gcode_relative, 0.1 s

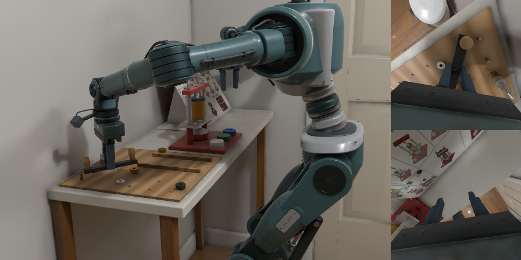R 348 -370 152, 0 0 -100, -48 -88 0, 59. L 477 357 55, 1 1 -100, 72 -69 -1, 22. Base. Camera -170 1353 455, 35 -90 -26, -93 -36 -3

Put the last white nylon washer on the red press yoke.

T2 G91 G1 X3.6 Y-4.9 Z-0.7 A0.3 B0.2 C4.2 S0.0
